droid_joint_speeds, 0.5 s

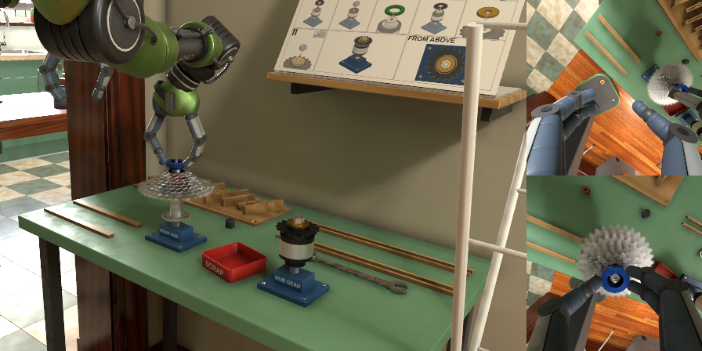R joints -33 33 57 39 -99 80, 521 143 167, 0 0 -100, 72 -69 0, 33, tips 0 -25 145, 12 24 146, -12 25 146. L joints 17 -15 140 30 -96 140, 373 254 285, 0 0 -100, 83 -56 0, 50, tips 0 34 145, 12 -33 147, -12 -33 146. Torso joints 822. Base. Camera 50 -757 435, 58 76 -28, 80 -60 5

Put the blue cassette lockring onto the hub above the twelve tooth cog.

[0.00, 0.00, -0.03, 0.00, 0.03, -0.01, 0.86, 0.000, 0.000, 0.000, 0.000, 0.000, 0.000, 0.000, 0.000, 0.000, 0.00, 0.00, 0.00, 0.00, 0.00, 0.00, 0.60, 0.000, 0.000, 0.000, 0.000, 0.000, 0.000, 0.000, 0.000, 0.000, 0.000, 0.000, 0.000, 0.000]
